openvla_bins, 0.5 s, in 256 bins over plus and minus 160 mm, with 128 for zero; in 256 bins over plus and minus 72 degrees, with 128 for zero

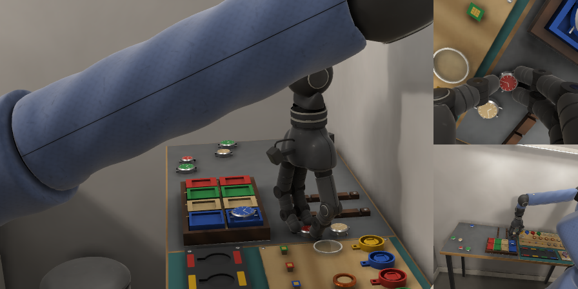R 159 135 1241, 4 95 31, -53 -24 81, 16, tips 0 -19 175, 15 20 177, -15 20 177. Base. Camera 550, -5 -95 -32

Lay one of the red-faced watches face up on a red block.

127 127 132 130 157 137 2 128 128 128 128 128 128 128 128 128 128 128 128
